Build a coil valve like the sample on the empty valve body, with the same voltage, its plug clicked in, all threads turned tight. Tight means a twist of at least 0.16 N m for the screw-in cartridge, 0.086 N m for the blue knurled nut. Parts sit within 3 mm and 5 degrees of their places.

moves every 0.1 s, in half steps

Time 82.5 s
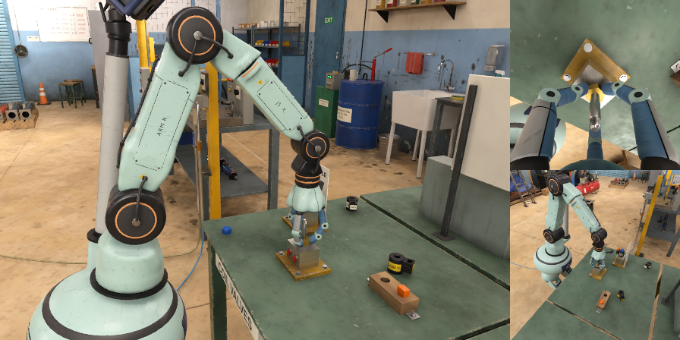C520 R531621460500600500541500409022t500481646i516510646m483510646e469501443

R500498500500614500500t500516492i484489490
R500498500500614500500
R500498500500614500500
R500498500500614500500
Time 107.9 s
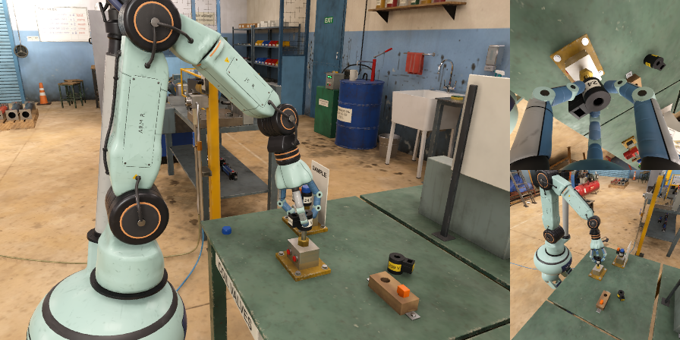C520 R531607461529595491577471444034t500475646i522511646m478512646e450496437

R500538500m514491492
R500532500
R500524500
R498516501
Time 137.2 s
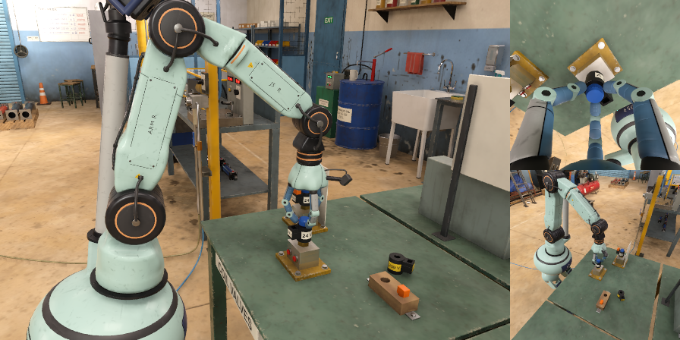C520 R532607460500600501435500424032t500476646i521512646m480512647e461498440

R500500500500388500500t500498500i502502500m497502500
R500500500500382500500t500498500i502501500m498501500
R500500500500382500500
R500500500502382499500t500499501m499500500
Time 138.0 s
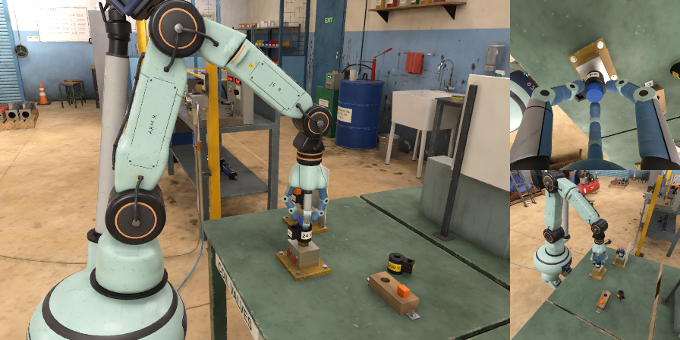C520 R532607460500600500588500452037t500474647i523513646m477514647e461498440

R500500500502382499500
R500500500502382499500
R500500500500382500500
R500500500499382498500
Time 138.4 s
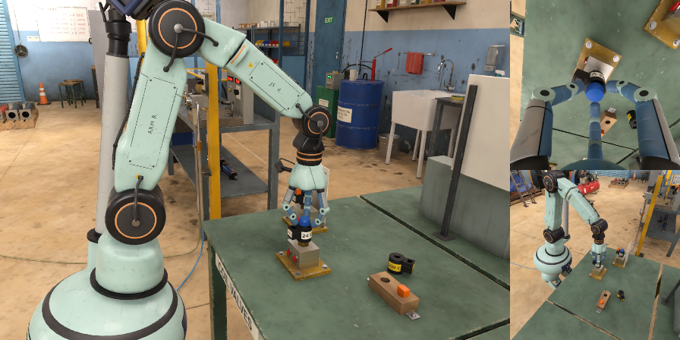C520 R531607460500600500592500539037t500474647i523514646m477514647e461498440

R500500500500382500500
R500500500500382500500
R500500500500382500500
R500500500500384500500
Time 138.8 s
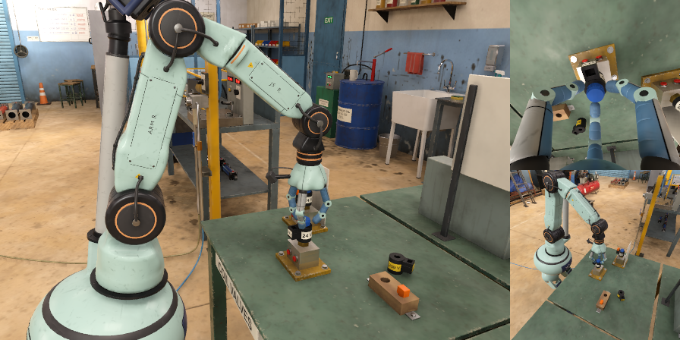C520 R531607460500600500527500596037t500474647i523514646m477514647e461498440

R500500500500382500500
R500500500500382500500
R500500500500382500500
R500500500502382499500
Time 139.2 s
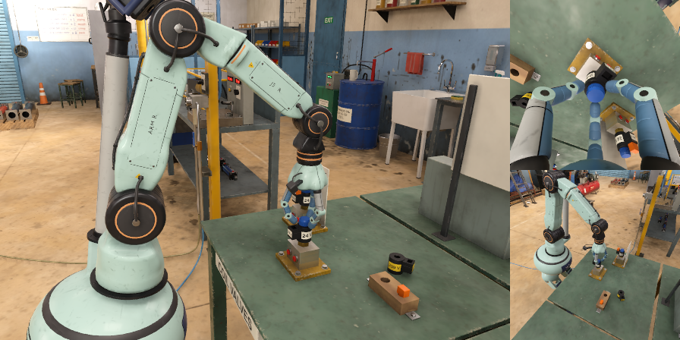C520 R531607460500600500442500581037t500474647i523514646m477514647e461498440

R500500500502382499500
R500500500499384498500
R500500500499394498500
R500500500500418500500
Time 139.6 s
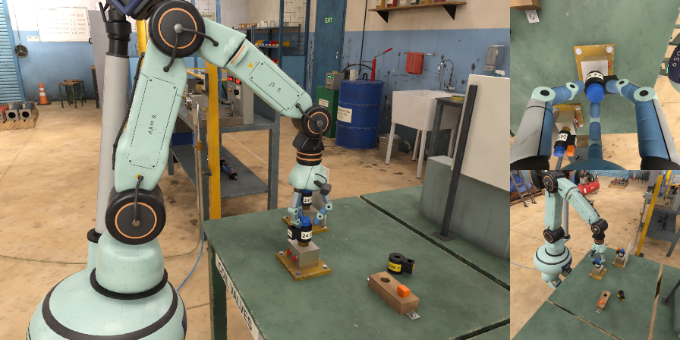C520 R531607460500600500401500514037t500474647i523514646m477514647e461498440

R500500500500448500500
R500500500500478500500
hold
hold
hold
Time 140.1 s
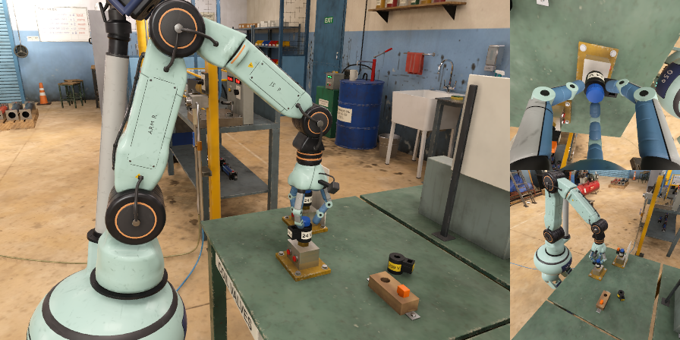C520 R531607460500600500400500498037t500474647i523514646m477514647e461498440

hold
R500502500
hold
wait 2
R500500500500502500500t500506500i492495501m505497500
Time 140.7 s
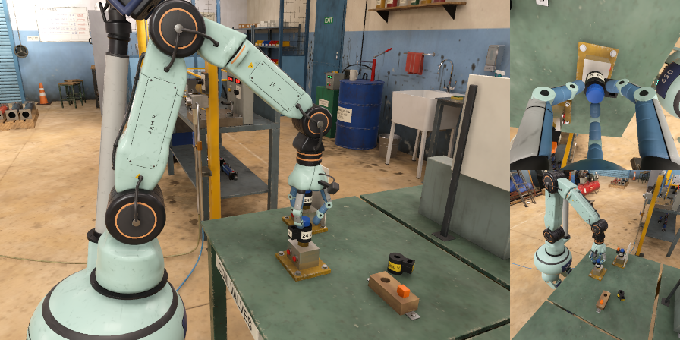C520 R531607460500600500400500498037t500474647i523514646m477513647e461498440

R500500500500508500500
R500500500500528500500t500506500i496497500
R500500500500552500500t500505500i497498499m505497500
R500500500500582500500t500503498i494497497m504497498
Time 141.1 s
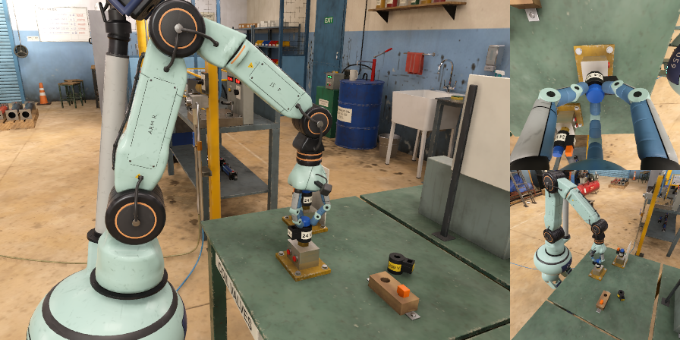C520 R531607460500600500404500527025t500480647i518510647m482511647e461498440

R500500500500606500500t500506497i489494495m508494496
R500500500500616500500t500509495i485492492m512492493
R501500502500616500500t500511495i483492491m514491492
R501500502500618500500t500511495i482492491m515491492
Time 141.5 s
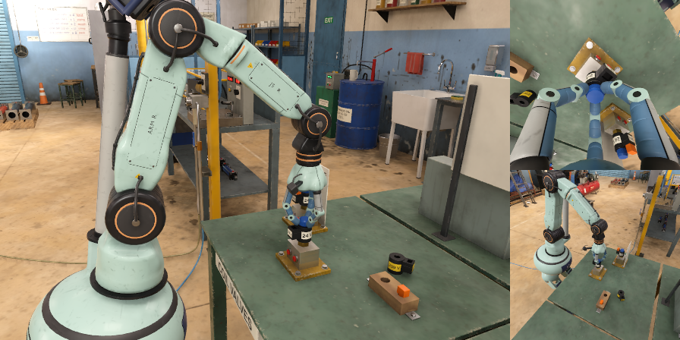C520 R531607460500600500459500591023t500481646i517508646m483510646e461498440

R500498500500616500500
R502498499500616500500t500511495
R503498501501618502500
R503498501501618502500
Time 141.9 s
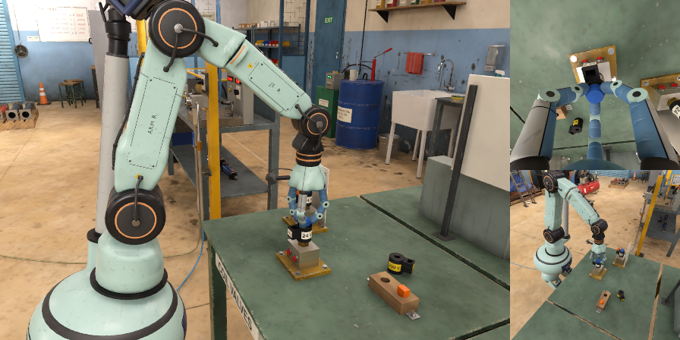C520 R531607460500600501544500590023t500481646i517508646m483510646e461498440

R502498499500618500500
R502498499500616500500
R502498499500616500500
R502498499500616500500
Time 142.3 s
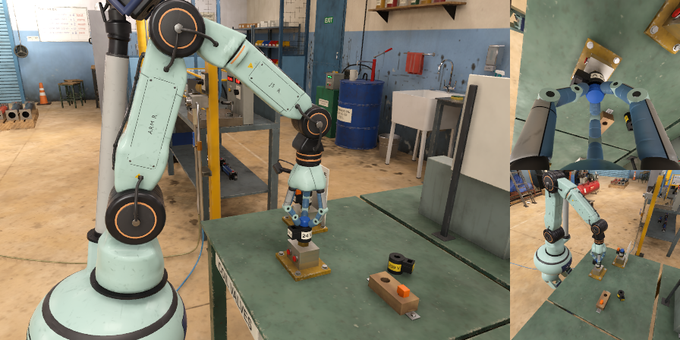C520 R531607460500600501597500523023t500481646i517508646m483510646e461498440

R502498499500618500500
R502498499500618500500
R502498499500616500500
R501498497500616500500
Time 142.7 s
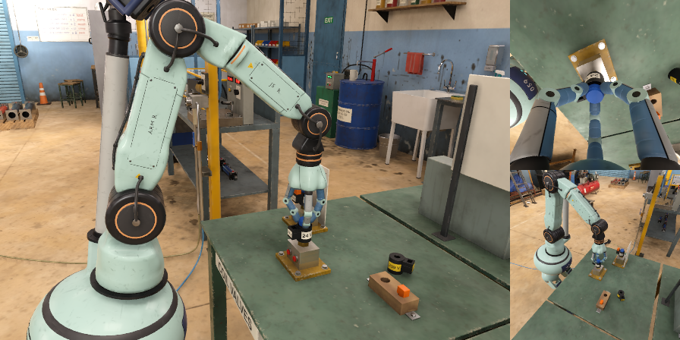C520 R531607460500600501579500439023t500481646i517508646m483510646e461498440

R499498498500616500500
R499498498500618500500
R499498498501618502500
R500498500501618502500
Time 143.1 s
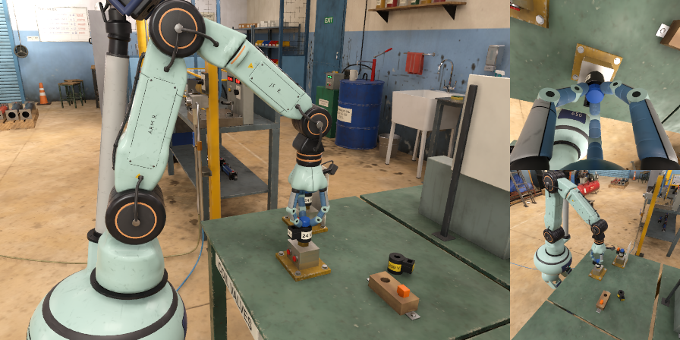C520 R531607460500600501502501400023t500481646i517508646m483510646e461498440

R500498500498618501500
R500498500498616501500
R500498500500612500500
R500498500500592500500
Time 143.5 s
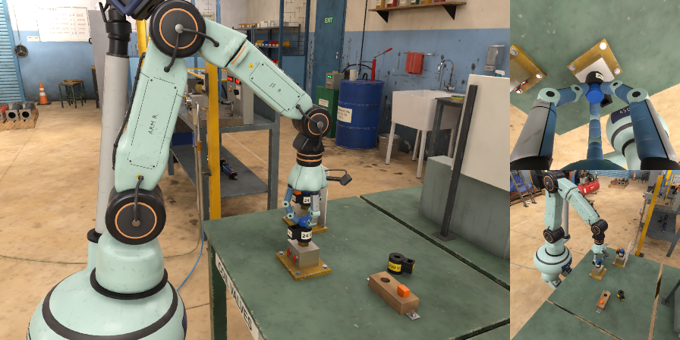C520 R532607460500600501426500432023t500481646i517508646m482510646e461498440

R500498500500568500500i482494492
R500498500500536500500
R500498500500512500500
hold
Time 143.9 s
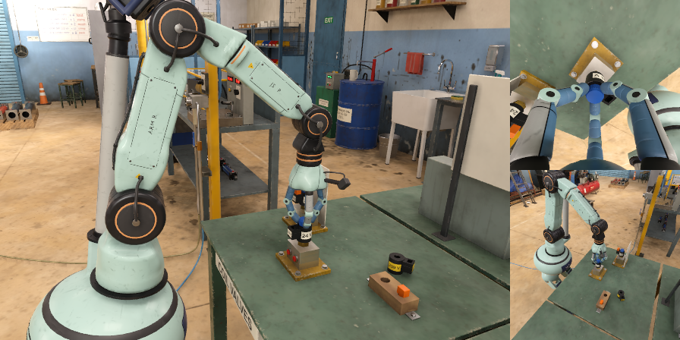C520 R532607460500600500413500451023t500481646i516509647m482510646e461498440

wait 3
R498496501
hold
hold
R500496500500504500500t500509496i487495493m512494494
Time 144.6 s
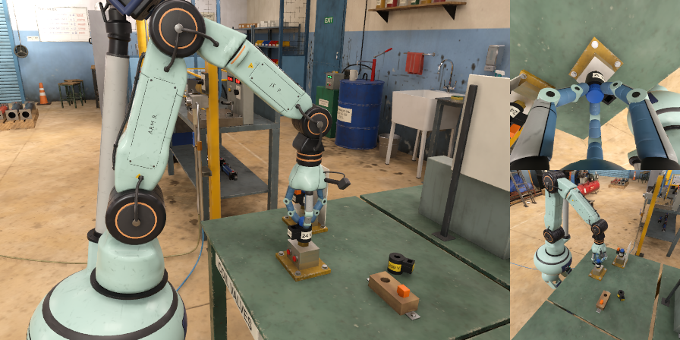C520 R531607460500600500413500451023t500481646i516509647m482510646e461498440

R500496500500502500500t500503499i495498498m504498498
R498496501500480500500t500499500i501501500m499500500
R498498501500454500500t500497500i503502500m497501500
R500498500500424500500t500495500i504502500m496503500
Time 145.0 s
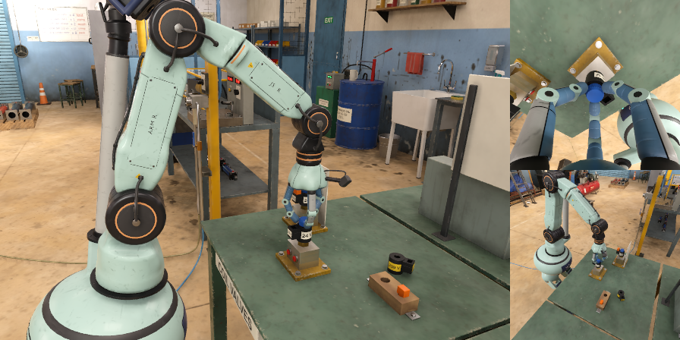C520 R531607460500600500426500433028t500478646i519511647m480511647e461498440

R500498500500402500500t500493500i507504499m495504500
R500500500500392500500t500495500i505503500m497502500
R500500500502390499500t500498500i503502500
R500500500502390499500
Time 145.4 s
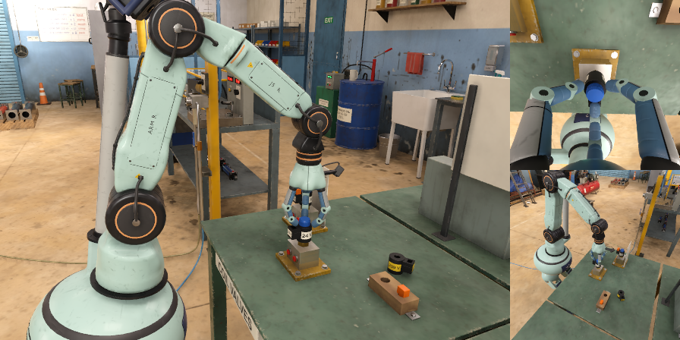C520 R531607460500600501498501400038t500473646i524513647m477513647e461498440

R500500500500390500500
R500500500500390500500
R500500500500390500500
R500500500500390500500
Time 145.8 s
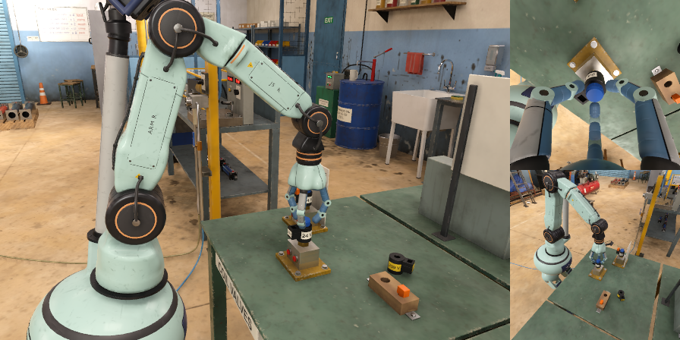C520 R531607460500600500573500431038t500473646i524513647m477513647e461498440

R500500500500390500500
R500500500500392500500
R500500500500390500500
R500500500500390500500
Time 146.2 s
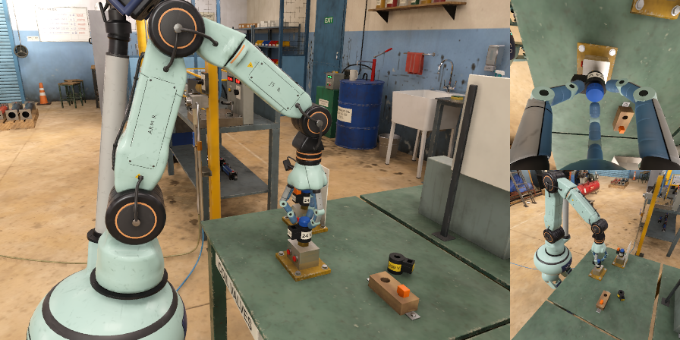C520 R531607460500600500600500508038t500473646i524513647m477513647e461498440

R500500500500390500500
R500500500500392500500
R500500500500390500500
R500500500500390500500
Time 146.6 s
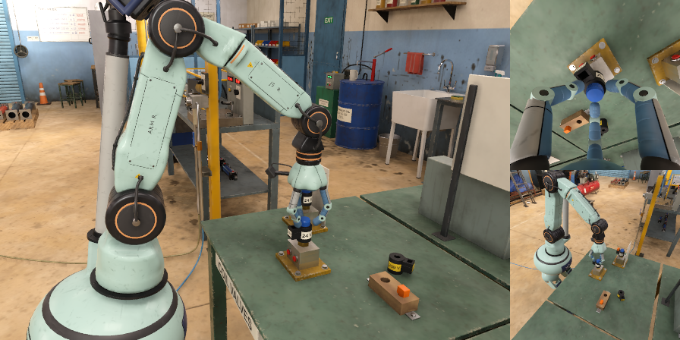C520 R531607460500600500561500579038t500473646i524513647m477513647e461498440

R500500500500392500500
R500500500500392500500
R500500500500390500500
R500500500500390500500
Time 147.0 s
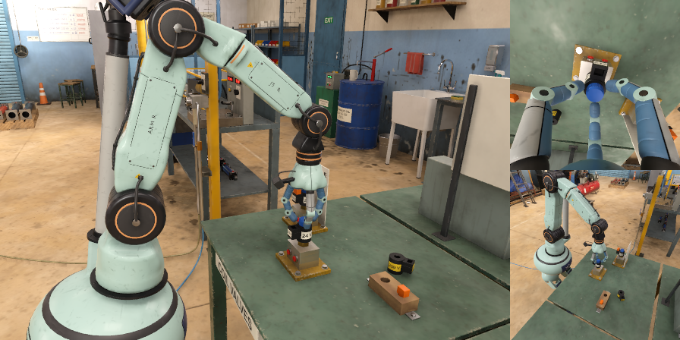C520 R531607460500600500484500599038t500473646i524513647m477513647e461498440

R500500500500390500500
R500500500500390500500
R500500500500394500500
R500500500500414500500
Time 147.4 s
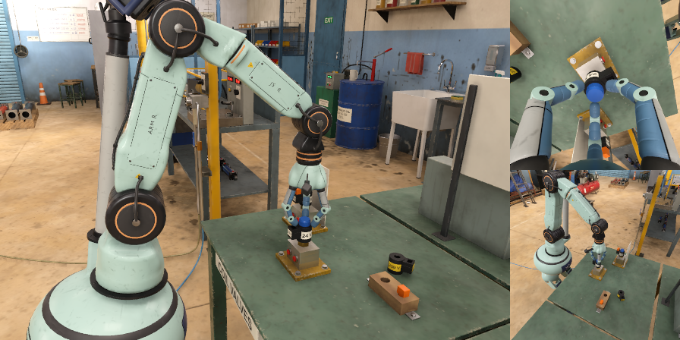C520 R531607460500600500418500557038t500473646i524513647m477513647e461498440

R500500500500438500500
R500500500502468499500
R500500500502490499500
hold
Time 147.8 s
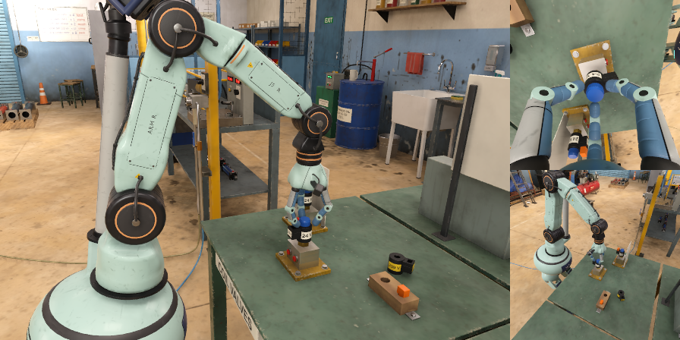C520 R531607460500600501408500538038t500473646i524513647m477513647e461498440

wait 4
R500502500
hold
hold
hold
R500500500500502500500t500511500i490495500m510495500
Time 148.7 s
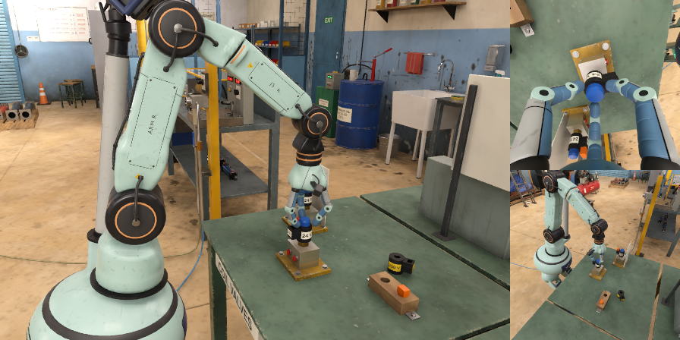C520 R531607460500600501408500539038t500473646i524513647m477513647e461498440

R500500500500508500500t500506498i491495497m508496497
R500500500500528500500t500503500i496498500m503498500
R500500500498552501500t500502499i497498499m502499499
R500500500498580501500t500513495i484492492m515491493
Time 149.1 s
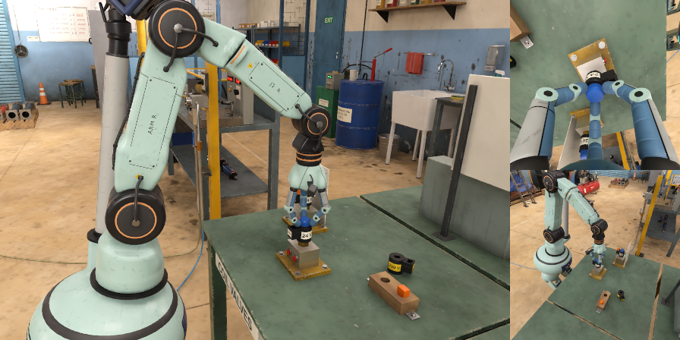C520 R531607460500600500418500557027t500479646i518510647m482511646e461498440

R500500500500602500500t500523489i472484482m527484483
R500500500500612500500t500526485i467482475m532481476
R500500500500614500500i468482476
R500498500500614500500
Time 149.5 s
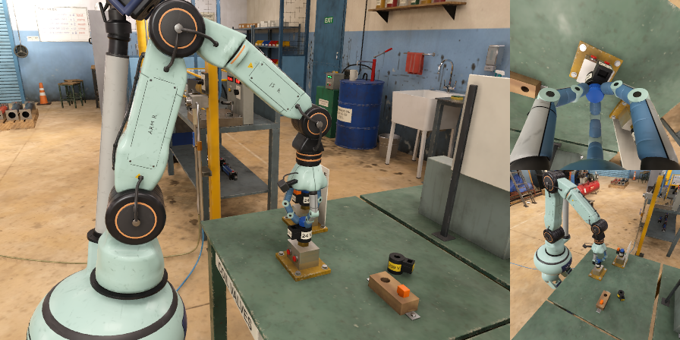C520 R531607460500600500485500599021t500482645i517509646m484510646e461498440

R500498500500616500500m530481477
R500498500500616500500
R500498500500614500500
R500498500500614500500
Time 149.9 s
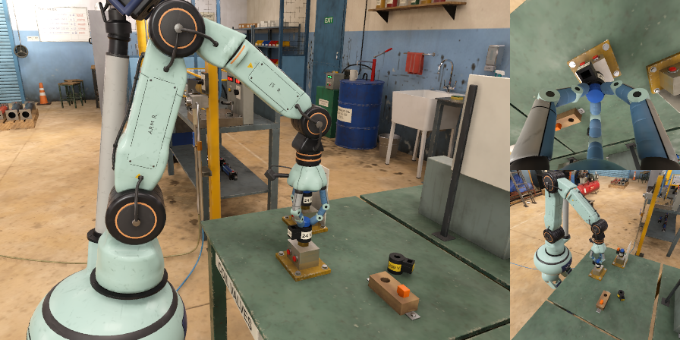C520 R531607460500600500566500575021t500482645i517509646m484510646e461498440

R502498499500614500500
R502498499500614500500
R500498500500614500500
R500498500500614500500
